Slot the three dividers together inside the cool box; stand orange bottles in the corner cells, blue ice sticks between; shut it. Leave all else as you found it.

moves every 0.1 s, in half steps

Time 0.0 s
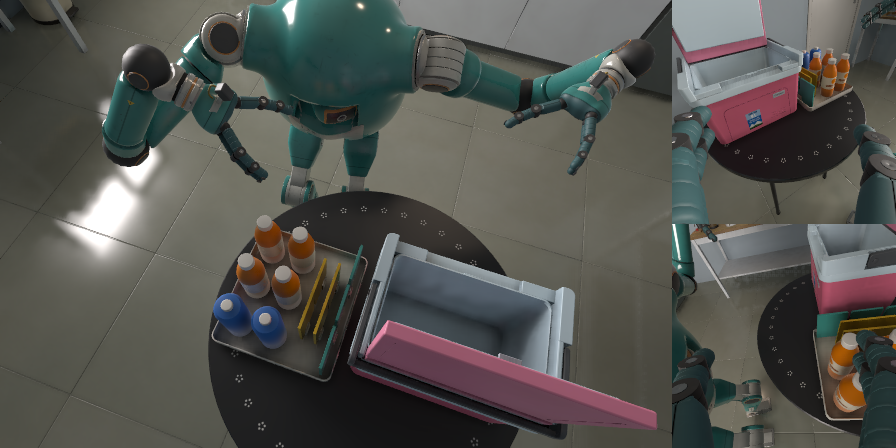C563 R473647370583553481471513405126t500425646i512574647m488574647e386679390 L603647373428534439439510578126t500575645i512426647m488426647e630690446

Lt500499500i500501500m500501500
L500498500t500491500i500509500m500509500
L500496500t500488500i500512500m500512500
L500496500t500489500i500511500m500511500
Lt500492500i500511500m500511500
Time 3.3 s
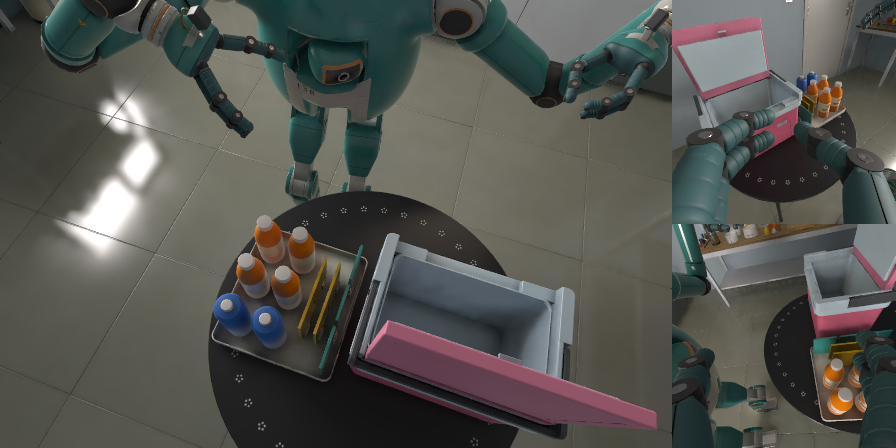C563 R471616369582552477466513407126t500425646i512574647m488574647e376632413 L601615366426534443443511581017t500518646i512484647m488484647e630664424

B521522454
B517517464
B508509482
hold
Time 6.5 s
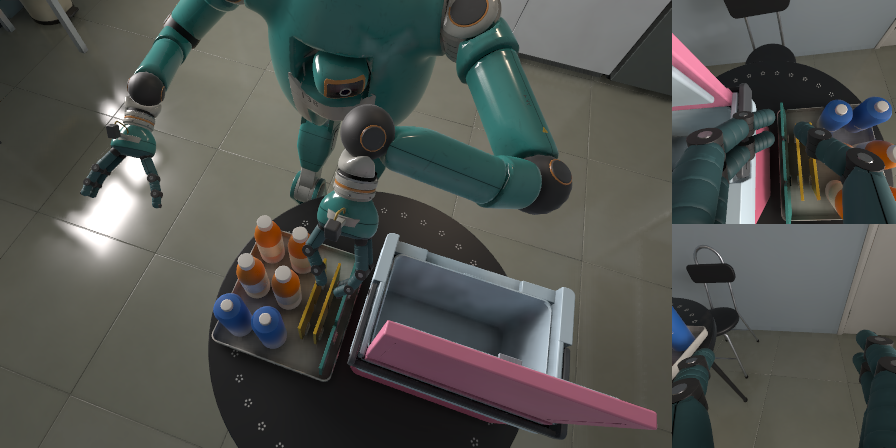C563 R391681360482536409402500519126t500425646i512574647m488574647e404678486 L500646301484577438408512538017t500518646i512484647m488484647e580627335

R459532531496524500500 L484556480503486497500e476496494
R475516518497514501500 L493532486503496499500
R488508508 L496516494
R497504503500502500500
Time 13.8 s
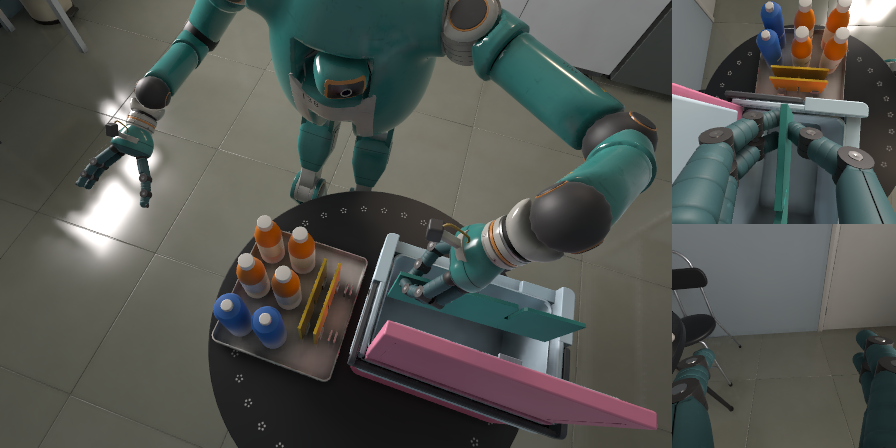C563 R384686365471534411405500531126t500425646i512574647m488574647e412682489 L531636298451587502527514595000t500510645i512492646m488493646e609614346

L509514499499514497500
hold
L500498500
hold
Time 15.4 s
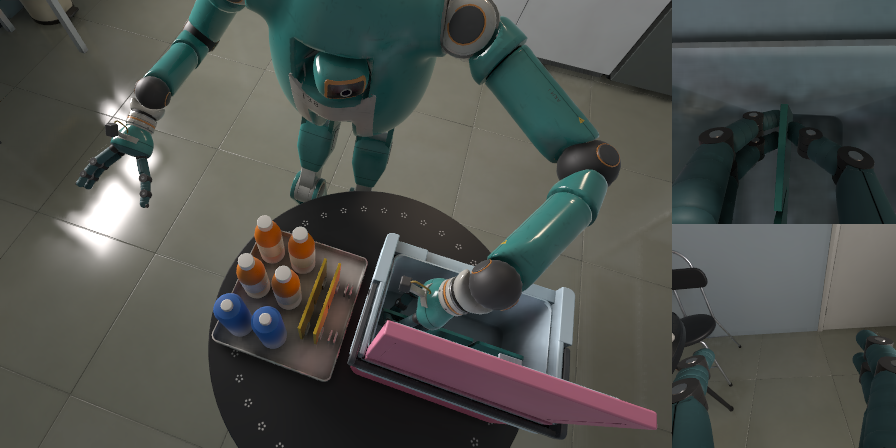C563 R384686365471534411405500531126t500425646i512574647m488574647e412682489 L532686298452588502530514594000t500510645i512492646m488493646e611635351

L500528500
L501520498
L500518500
L500512500
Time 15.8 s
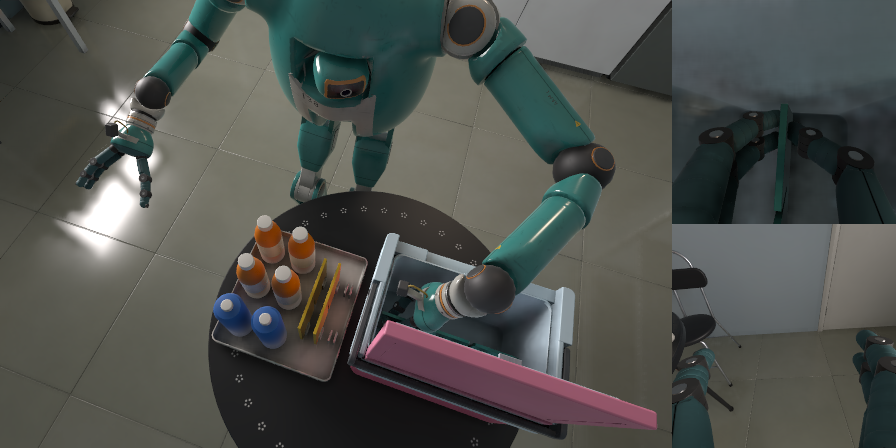C563 R384686365471534411405500531126t500425646i512574647m488574647e412682489 L532690298452588502530515594000t500509645i512492646m488493646e611638351

L500504500
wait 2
Lt500488494i500510496m500509496
Lt500501500i500501500m500501500
Lt500501500i500499500m500499500
Lt500502500i500497500m500497500
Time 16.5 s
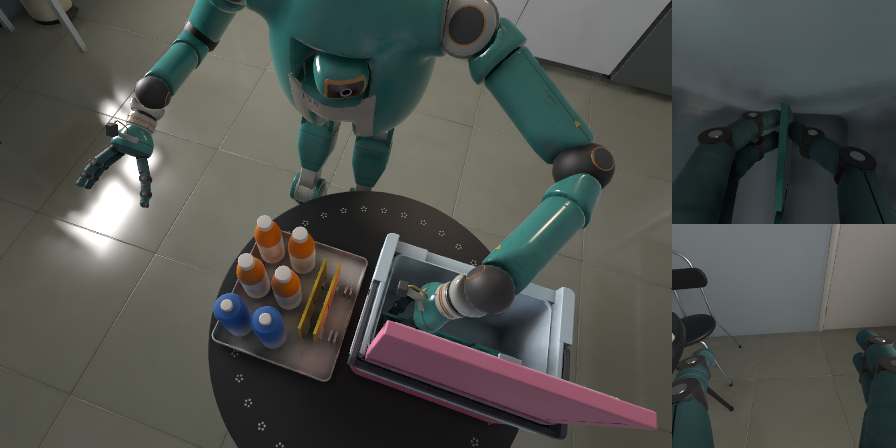C563 R384686365471534411405500531126t500425646i512574647m488574647e412682489 L532690297452588502530515594003t500512645i512491647m488492647e611638351

Lt500503500i500496500m500496500
Lt500506500i500494500m500493500
hold
Lt500503500
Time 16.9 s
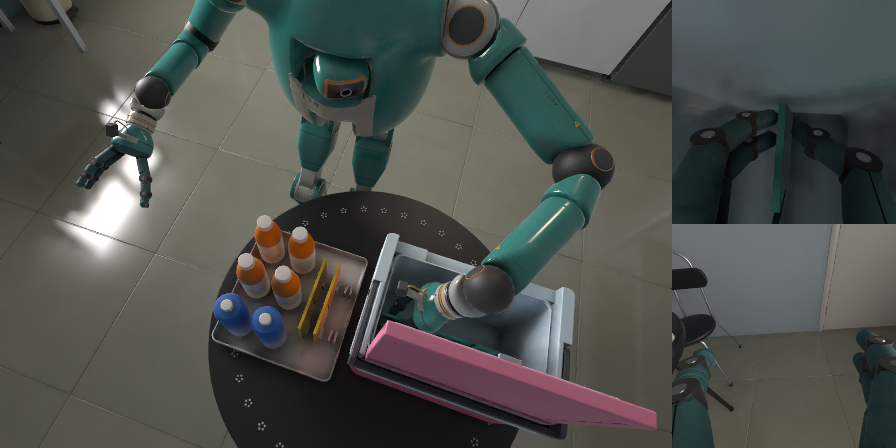C563 R384686365471534411405500531126t500425646i512574647m488574647e412682489 L532691298452588502530514594014t500517645i512485647m488486646e611638351

hold
hold
L500490500
L500472500
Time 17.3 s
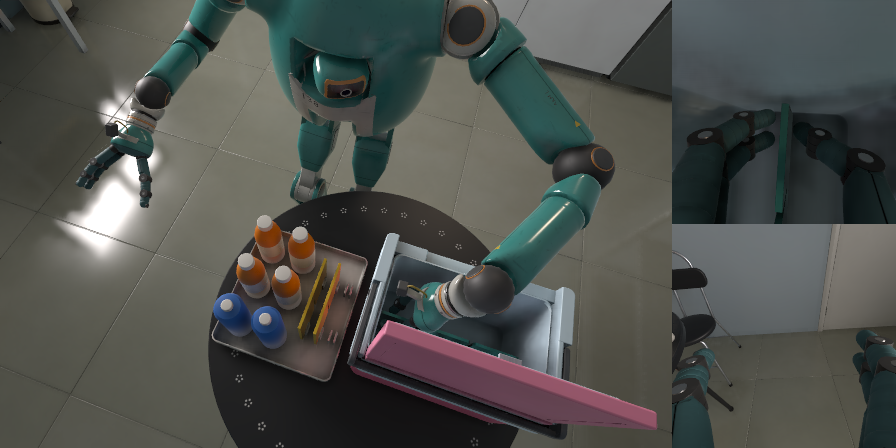C563 R384686365471534411405500531126t500425646i512574647m488574647e412682489 L532690298452588502530514594016t500517645i512484647m488484647e611638351

L500452500502498501500
L500438500502494501500
L499418502504482502500
L498396506505466504500
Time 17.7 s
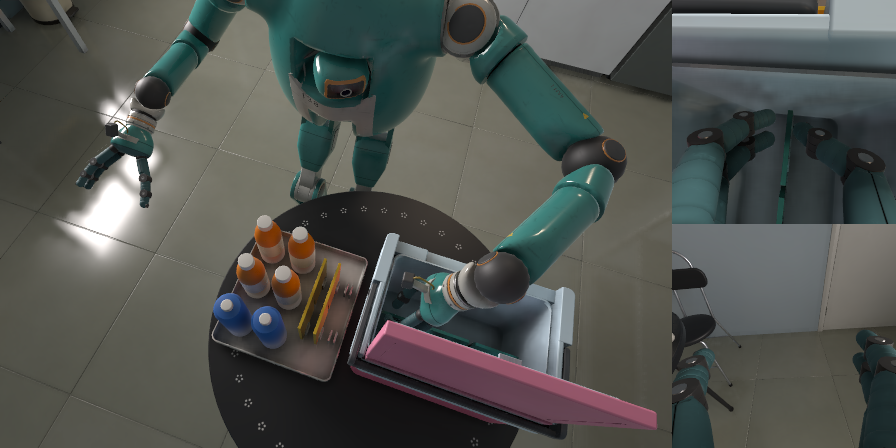C563 R384686365471534411405500531126t500425646i512574647m488574647e412682489 L532676298451587500524513596016t500517645i512484647m488484647e613631351

L491380511505450504500
L479380519507438503500e517432507
L461404525507430503500
L445438529506428500500
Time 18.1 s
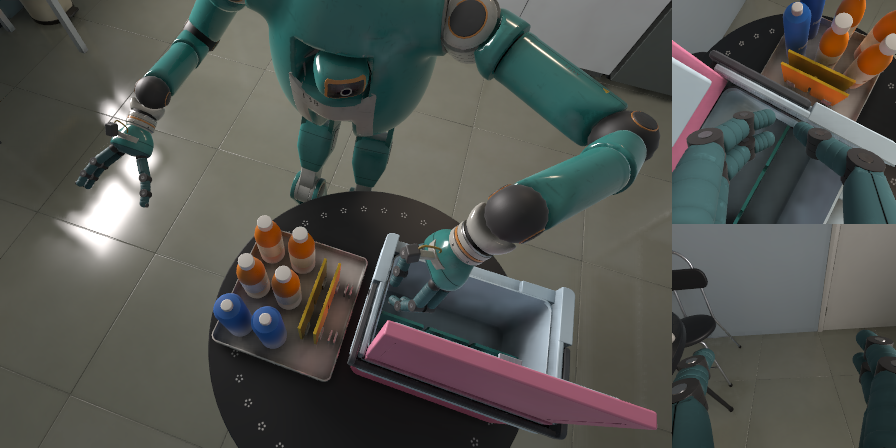C563 R384686365471534411405500531126t500425646i512574647m488574647e413682489 L527651302453587482480509598016t500517645i512484647m488484647e616618351

L432466534508426497500
L424478536506424496500
L424494536507424494500
L429524535511426494500
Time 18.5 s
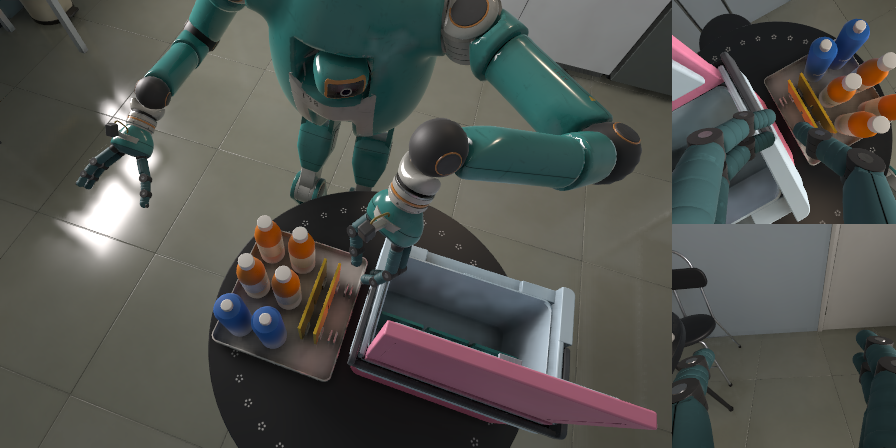C563 R384686365471534411405500531126t500425646i512574647m488574647e413682489 L512647309471589465431506573016t500517645i512484647m488484647e600616341

L439558533514432493500
L460588522516450494500
L481606514517468496500
L494608510517478496500
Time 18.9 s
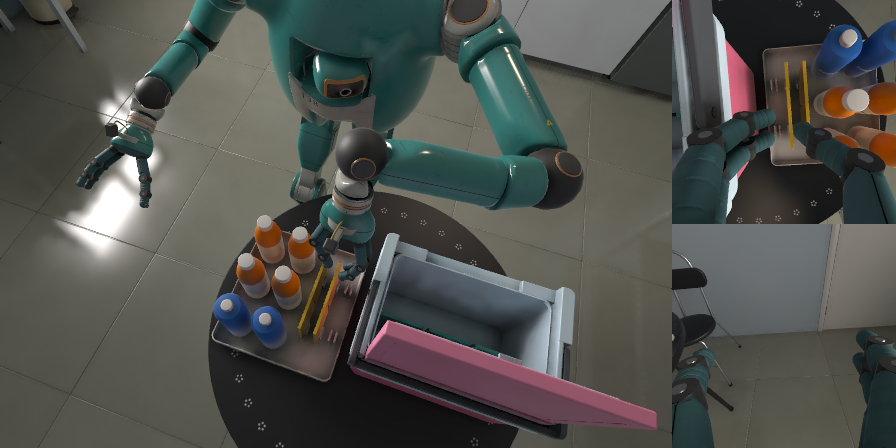C563 R384686365471534411405500531126t500425646i512574647m488574647e413682489 L503664315489594468409504542016t500517645i512484647m488484647e583624335

L496596509514484497500
L498568506512488498500
L498544504507492499500
L499520502
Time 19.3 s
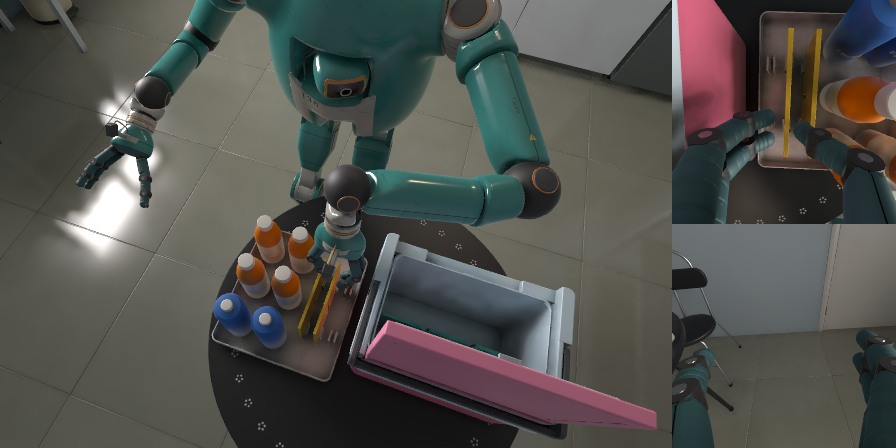C563 R384686365471534411405500531126t500425646i512574647m488574647e413682489 L503680316494597476406502533016t500517645i512484647m488484647e580632336

hold
hold
hold
L498514499504500500500t500499500i500501500m500501500
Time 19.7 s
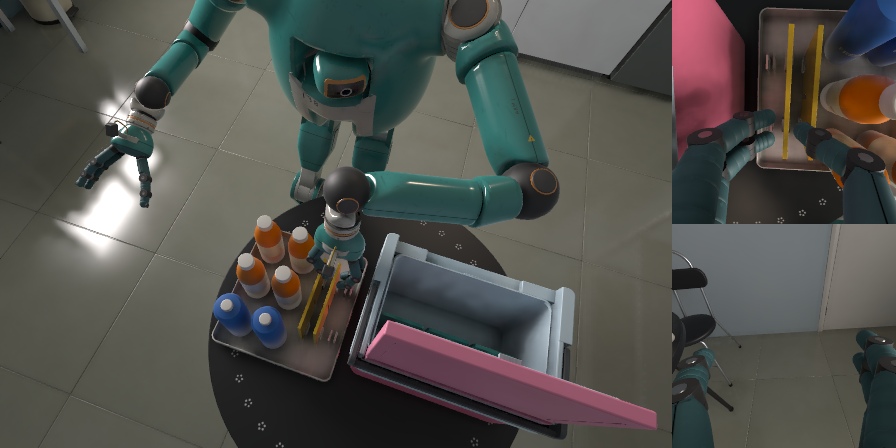C563 R384686365471534411405500531126t500425646i512574647m488574647e413682489 L503681316494597476405502532016t500517645i512484647m488484647e580633336

L498528499507500499500i500502500m500502500
L498532499505500498500t500495498i500505498m500505498
L500528500503500499500t500499500i500502500m500501500
L500526500504500500500t500496499i500503499m500503499
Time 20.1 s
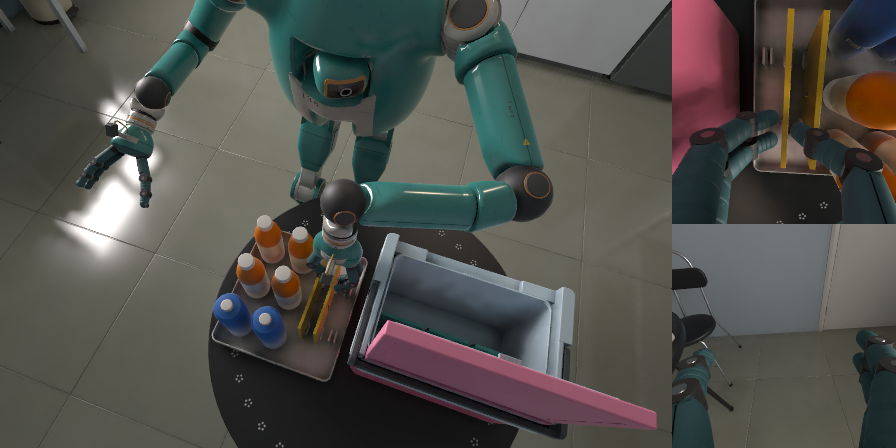C563 R384686365471534411405500531126t500425646i512574647m488574647e413682489 L502687316495598480405502532010t500514644i512487646m488487646e579635336

L500524500504500500500t500501501i500499501m500499501
L500520500503500499500i500498501m500499501
L500518500503500499500t500502501
L500512500503500499500m500499500
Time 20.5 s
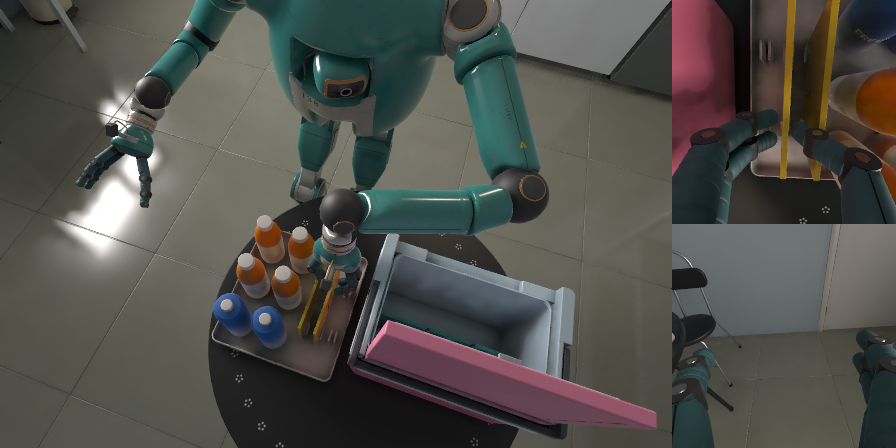C563 R384686365471534411405500531126t500425646i512574647m488574647e413682489 L502692316496598482405502532012t500515645i512486647m488486647e579638337

hold
hold
hold
Lt500496500i500506500m500505500
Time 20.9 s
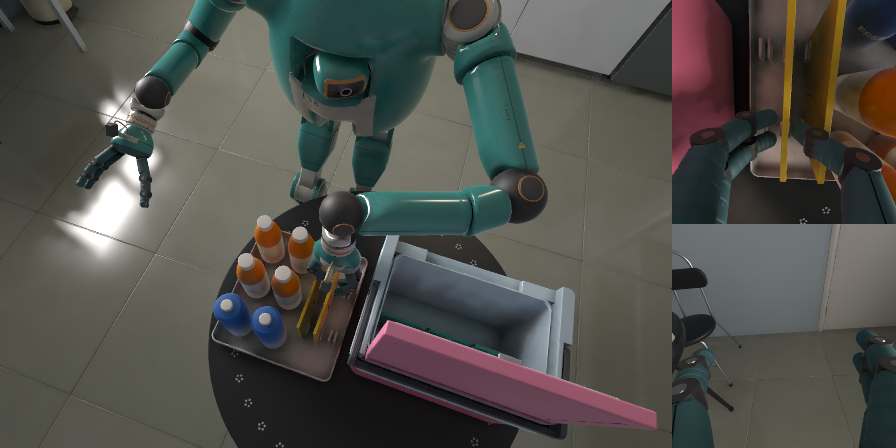C563 R384686365471534411405500531126t500425646i512574647m488574647e413682489 L502693316496598483405502532012t500515645i512486647m488486646e578638337

hold
Lt500496500i500506499m500505500
Lt500496500i500506499m500505500
Lt500501500i500501500m500505500
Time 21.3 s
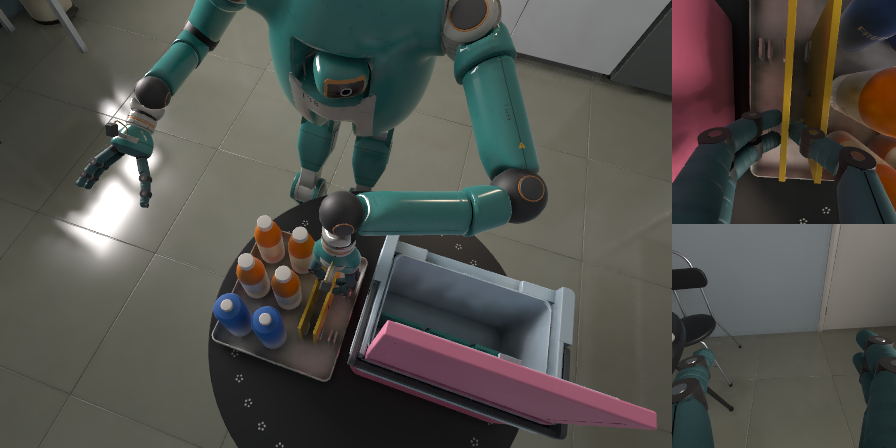C563 R384686365471534411405500531126t500425646i512574647m488574647e413682489 L502693316496598483405502532004t500512646i512491647m488491647e578638337

Lt500499500i500501500m500501500
Lt500490495i500508496m500507496
Lt500480490i500515493m500513493
Lt500475486i500519490m500518491
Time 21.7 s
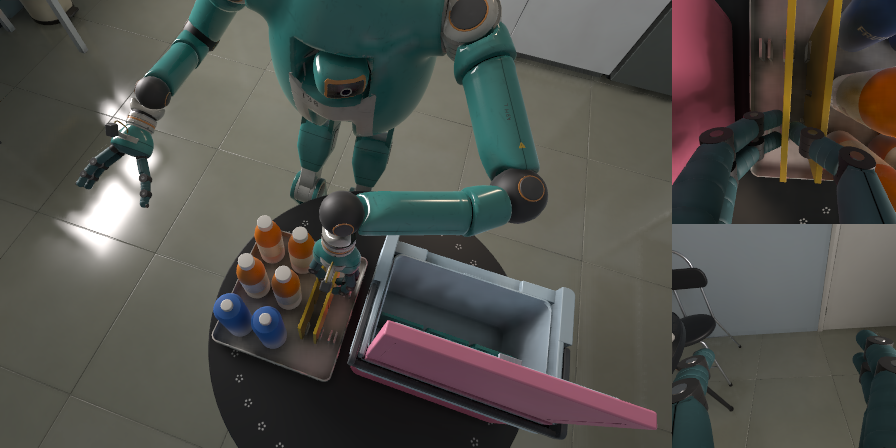C563 R384686365471534411405500531126t500425646i512574647m488574647e413682489 L502693316496598483405502532001t500511645i512492646m488493646e578638337

hold
L500488500m500517491
L500466500
L500440500
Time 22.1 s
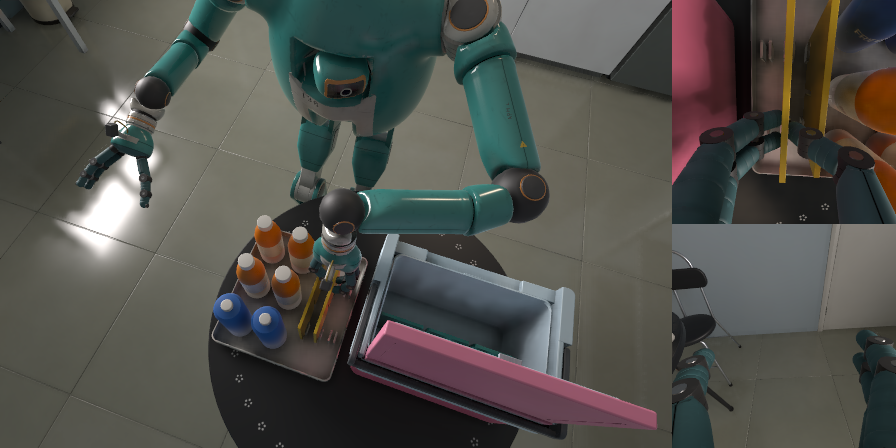C563 R384686365471534411405500531126t500425646i512574647m488574647e413682489 L502689316496598483405502532000t500510645i512493646m488493646e579636336

L499416502
L502394505
L508376508e502426490
L511364511e506402492
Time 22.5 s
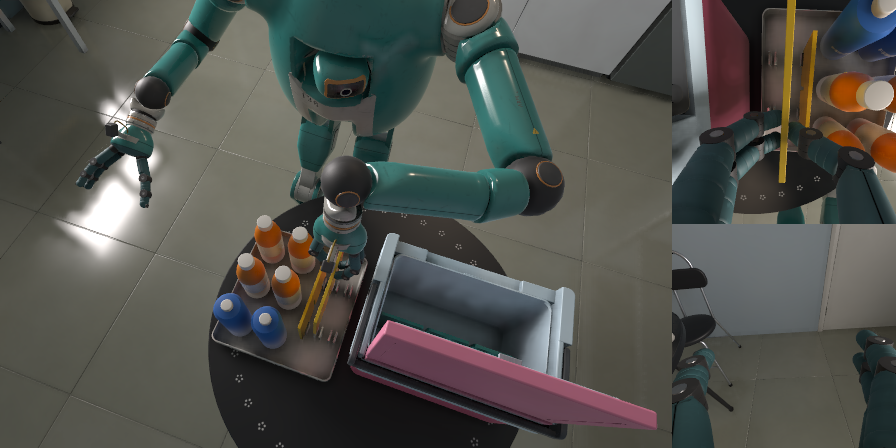C563 R384686365471534411405500531126t500425646i512574647m488574647e413682489 L503667317496598483405502533000t500510645i512493646m488493646e579624334

L511360511e505384498
L516366509e512384507
L526366504e518386518
L552386494e542410529
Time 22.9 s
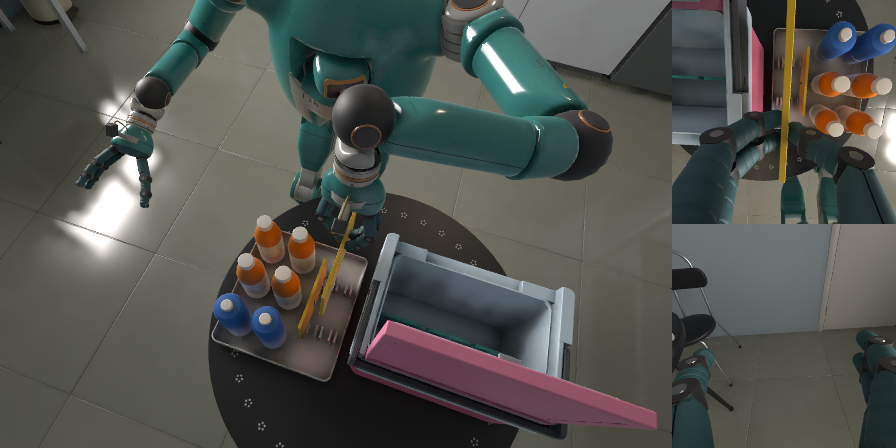C563 R384686365471534411405500531126t500425646i512574647m488574647e413682489 L507637319496598483405502533000t500510645i512493646m488493646e581599336

L585412479e572430541
L612452466e588468543
L625478459e595496546
L631494457e588506548
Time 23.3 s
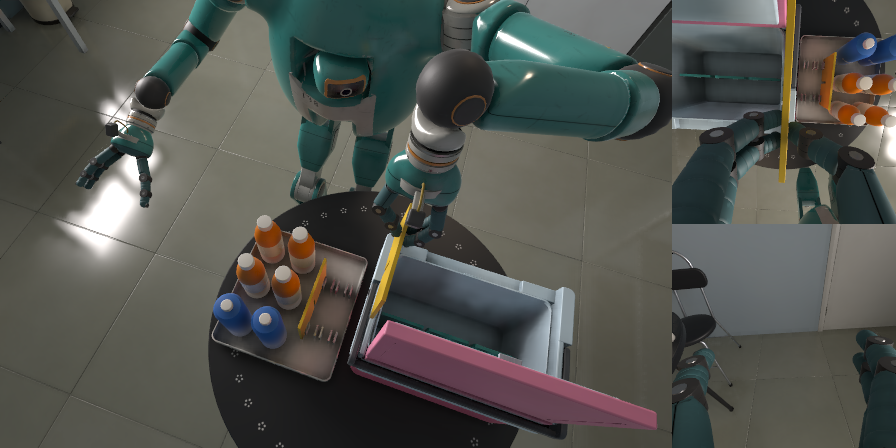C563 R384686365471534411405500531126t500425646i512574647m488574647e413682489 L530624312496598483405502533000t500510645i512493646m488493646e599590345

L631498455e582506552
L630498454e572504552
L629498456
L614510456
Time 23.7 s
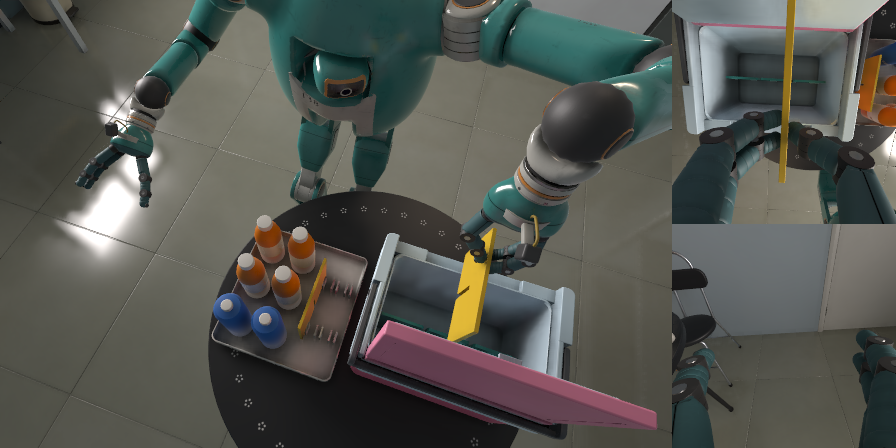C563 R384686365471534411405500531126t500425646i512574647m488574647e413682489 L558624302496598483405502533000t500510645i512493646m488493646e616591356

L588538456
L555548462
L522546472
L504532486
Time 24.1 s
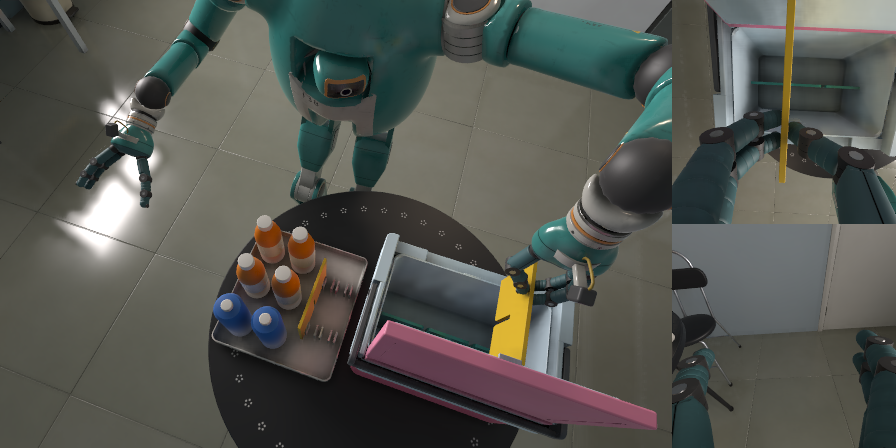C563 R384686365471534411405500531126t500425646i512574647m488574647e413682489 L571633294496598483405502533000t500510645i512493646m488493646e620594359

L497514497
hold
hold
hold
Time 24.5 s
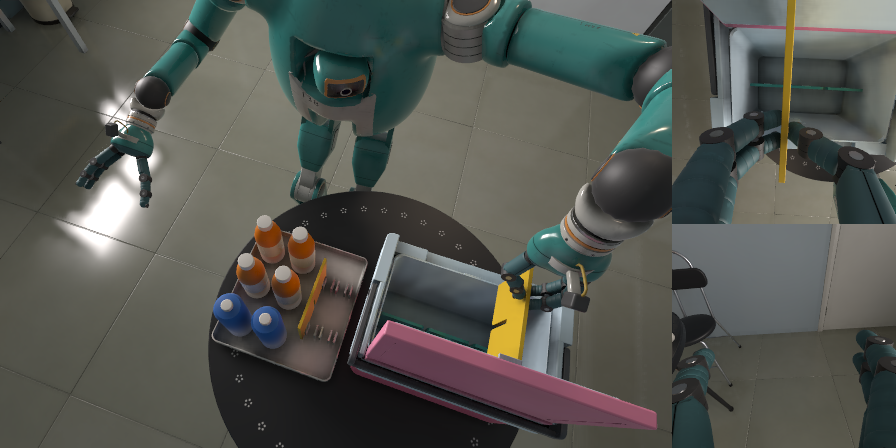C563 R384686365471534411405500531126t500425646i512574647m488574647e413682489 L571634293496598483405502532000t500510645i512493646m488493646e620595359

L498516499497500497500
L498536499495500496500
L500556500497500497500
L500570500496500498500
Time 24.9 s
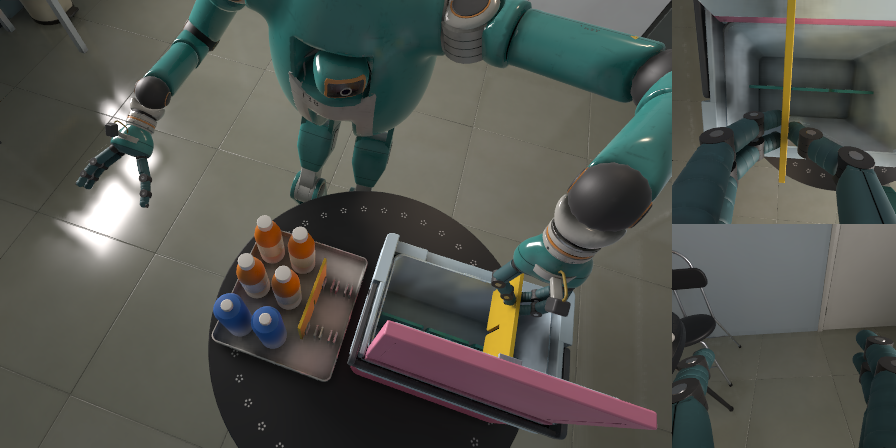C563 R384686365471534411405500531126t500425646i512574647m488574647e413682489 L571644293499598480406506532000t500510645i512493646m488493646e621596359

L498572499
L499564497
L499552497
L499538497e501506498
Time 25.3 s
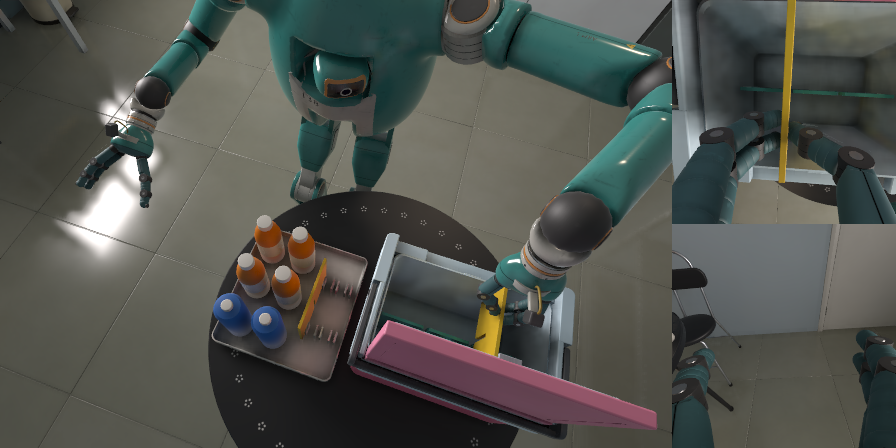C563 R384686365471534411405500531126t500425646i512574647m488574647e413682489 L571657293499598479406506532000t500510645i512493646m488493646e622600360

L498520499e500498500
L500504500
hold
hold
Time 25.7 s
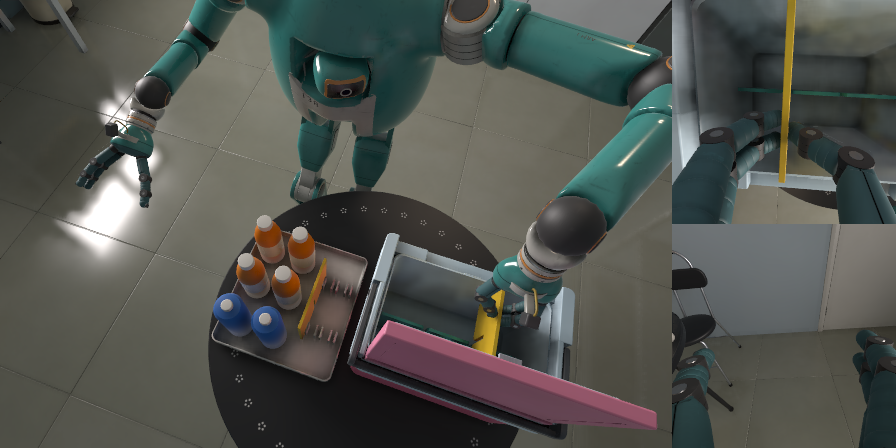C563 R384686365471534411405500531126t500425646i512574647m488574647e413682489 L570658292499598479406506532000t500510645i512493646m488493646e622600359

L502510501
L502520501
L502528501
L500534500
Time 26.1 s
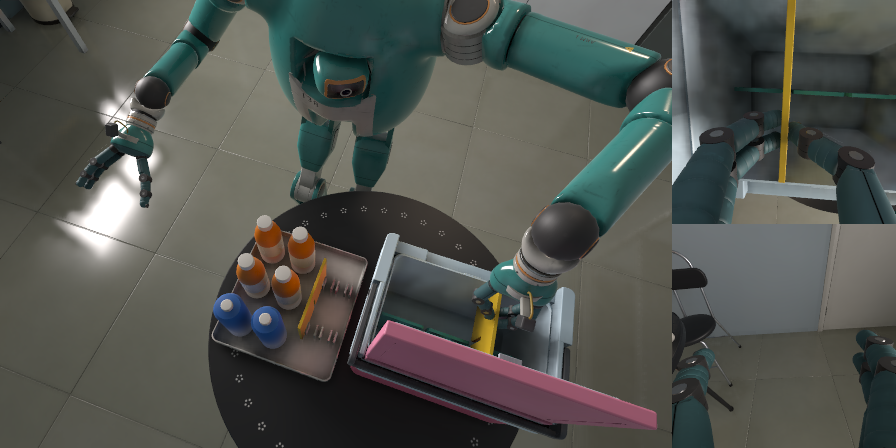C563 R384686365471534411405500531126t500425646i512574647m488574647e413682489 L571663292499598479406505532000t500510645i512493646m488493646e622601359

L500544500
L500552500
L499554502
L500552500
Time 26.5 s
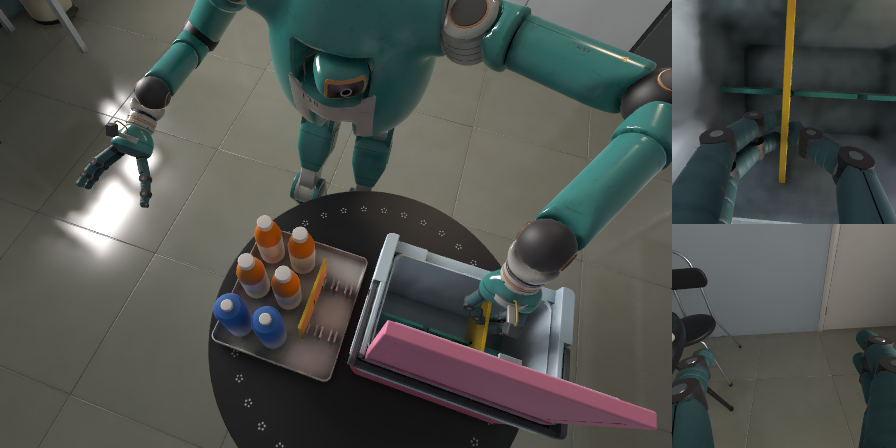C563 R384686365471534411405500531126t500425646i512574647m488574647e413682489 L571674293499598480406505532000t500510645i512493646m488493646e622604358

L500552500
L500552500
L500544500
L500536500
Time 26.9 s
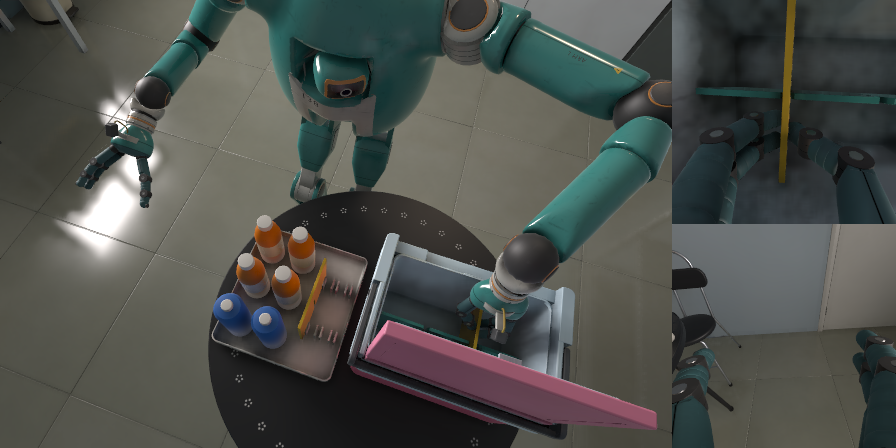C563 R384686365471534411405500531126t500425646i512574647m488574647e413682489 L571685292499598480406506532000t500510645i512493646m488493646e621608357

L500528500
L500522500
L500512500
hold
hold
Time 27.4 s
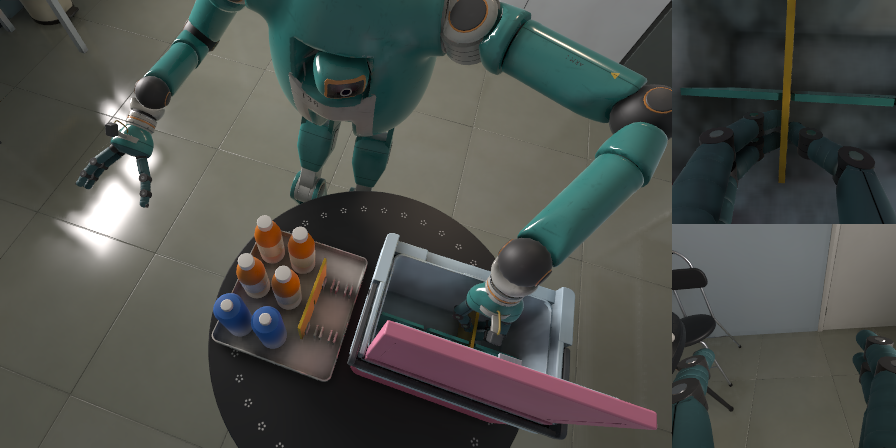C563 R384686365471534411405500531126t500425646i512574647m488574647e413682489 L571689292499598479406505532000t500510644i512492646m488493646e621610356

Lt500488495i500510496m500509496
L502500501497500501500t500501500i500501500m500501500
L502486501t500502500i500499500m500499500
L500468500t500502500i500497500m500497500
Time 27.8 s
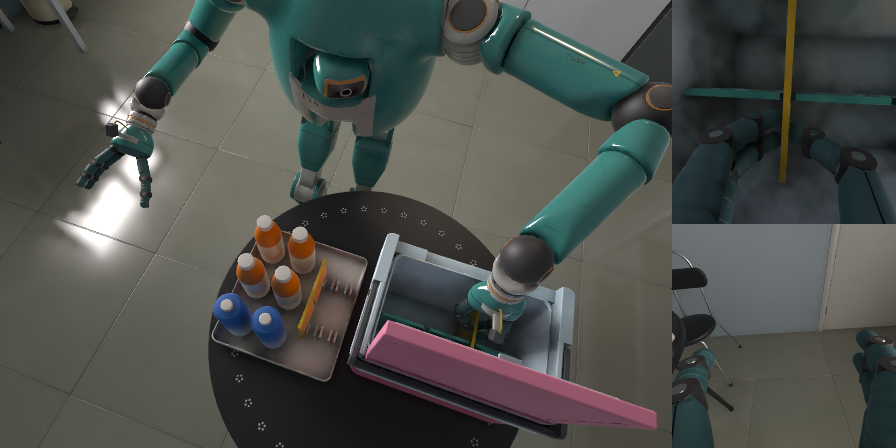C563 R384686365471534411405500531126t500425646i512574647m488574647e413682489 L571687293498598478405505532004t500512645i512491647m488491646e622610357

L494442500495500502500t500502499i500496499m500496499
L490418498492500503500t500503500m500496500
L486396498488500504500t500502500i500496500m500496500
L477384499485502505500e509458519
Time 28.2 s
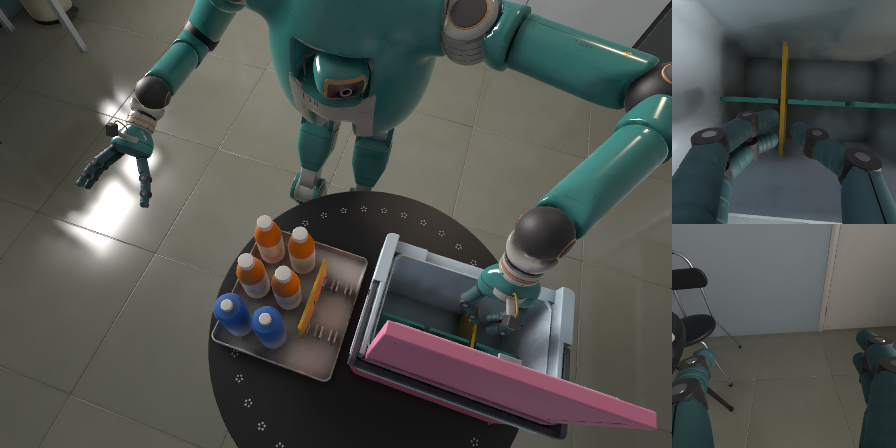C563 R384686365471534411405500531126t500425646i512574647m488574647e413682489 L568667292496595471405505532011t500515645i512487646m488487646e624604360

L456388507485502505500t500501501m500498501e500464506
L431400519488500504500i500498500e487478490
L405434530492500503500t500501500m500499500e470492468
L387466537t500501500e450498449
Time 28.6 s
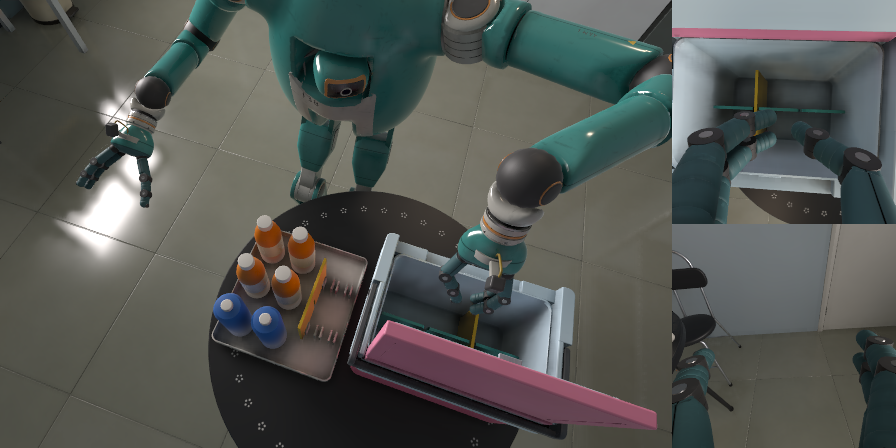C563 R384686365471534411405500531126t500425646i512574647m488574647e413682489 L551649297493593463405505532013t500516645i512485646m488485646e621598359

L378484542
L376490543
L377498544503500499500
L377496546
